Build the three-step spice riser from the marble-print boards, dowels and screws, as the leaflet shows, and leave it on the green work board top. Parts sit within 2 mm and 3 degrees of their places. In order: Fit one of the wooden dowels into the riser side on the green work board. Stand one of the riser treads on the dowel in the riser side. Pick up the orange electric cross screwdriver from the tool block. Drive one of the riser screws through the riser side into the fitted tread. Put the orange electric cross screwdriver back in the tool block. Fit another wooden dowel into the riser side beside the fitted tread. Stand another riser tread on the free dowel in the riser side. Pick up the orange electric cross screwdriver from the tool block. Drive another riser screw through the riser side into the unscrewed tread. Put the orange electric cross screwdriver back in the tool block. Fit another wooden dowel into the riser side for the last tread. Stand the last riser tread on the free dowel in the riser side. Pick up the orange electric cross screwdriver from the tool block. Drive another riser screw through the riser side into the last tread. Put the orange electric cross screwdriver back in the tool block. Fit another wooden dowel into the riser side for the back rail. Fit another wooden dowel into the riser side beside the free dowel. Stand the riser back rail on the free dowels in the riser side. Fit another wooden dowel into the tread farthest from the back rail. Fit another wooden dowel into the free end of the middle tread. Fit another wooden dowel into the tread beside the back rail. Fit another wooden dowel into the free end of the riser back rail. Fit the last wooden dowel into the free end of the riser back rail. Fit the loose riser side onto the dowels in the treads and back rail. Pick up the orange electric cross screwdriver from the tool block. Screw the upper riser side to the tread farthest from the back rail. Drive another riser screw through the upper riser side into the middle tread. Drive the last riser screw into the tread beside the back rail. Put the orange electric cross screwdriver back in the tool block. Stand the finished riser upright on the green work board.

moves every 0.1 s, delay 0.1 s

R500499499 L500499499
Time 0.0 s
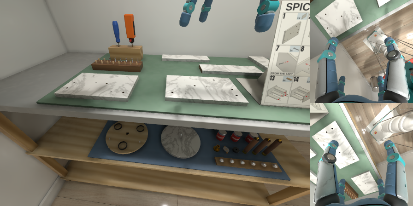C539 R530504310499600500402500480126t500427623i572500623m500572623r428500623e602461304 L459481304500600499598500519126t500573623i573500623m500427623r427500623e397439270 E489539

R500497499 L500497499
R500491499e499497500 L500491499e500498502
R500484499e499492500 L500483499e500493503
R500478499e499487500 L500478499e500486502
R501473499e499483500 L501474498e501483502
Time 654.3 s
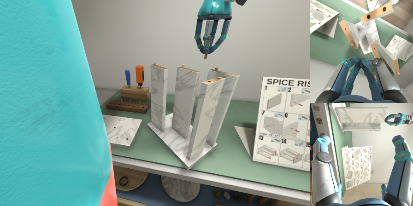C530 R569558246509500600570429494126t500414615i586500615m500586615r414500615e526549131 L540510343500600501446501416002t500507622i507500622m500492623r492500623e471438352 E559530

L502496452500495499500e515489491
L499498464500496500500e512490492
L498498478499497500500
L498499490
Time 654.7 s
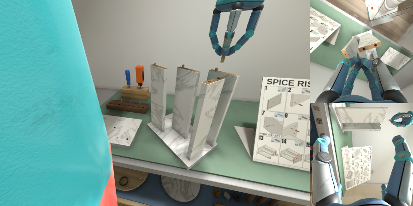C530 R569558246509500600570429494126t500414615i586500615m500586615r414500615e526549131 L541508323500600501453501412002t500507622i507500622m500492623r492500623e477434349 E559530

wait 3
Li477500484
hold
hold
L500501500t500482487i475500481m500528478r528500478
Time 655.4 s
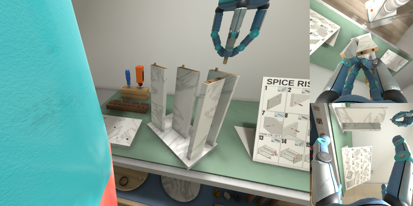C530 R569558246509500600570429494126t500414615i586500615m500586615r414500615e526549131 L541508320500600500454500411002t500507622i507500622m500492623r492500623e478434348 E559530

L500504500t500481487i474500480m500529477r529500477
L499508500500500501500
L498511500
L499513501500500501500
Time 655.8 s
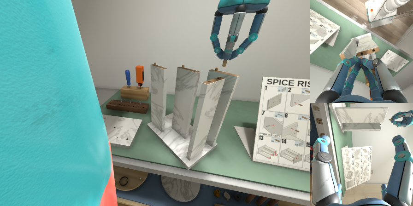C530 R569558246509500600570429494126t500414615i586500615m500586615r414500615e526549131 L541511320499600500454500411002t500507622i507500622m500492623r492500623e478434349 E559530

L499513501
L499512501500500501500
L499510500
L500507500
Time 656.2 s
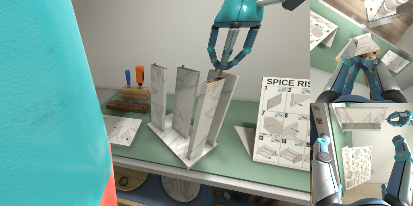C530 R569558246509500600570429494126t500414615i586500615m500586615r414500615e526549131 L540517321498600500454499411002t500507622i507500622m500492623r492500623e480437349 E559530

L499505500
L499503500
L500503500
L500503500
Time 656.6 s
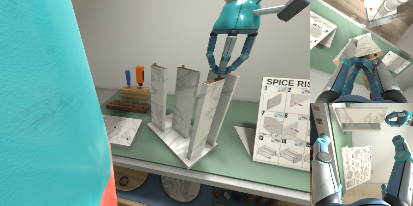C530 R569558246509500600570429494126t500414615i586500615m500586615r414500615e526549131 L541519321498600500454499411002t500507622i507500622m500492623r492500623e481438350 E559530

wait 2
L500500501t500473476i464500465m500538460r538500460
L500499500t500474479i466500468m500536465r537500464
L500499500t500490494i486500492m500515491r515500491
Lt500501500i501500500m500499500r499500500
Lt500503500i502500500m500498500r498500500
Lt500503500i503500500m500497500r497500500
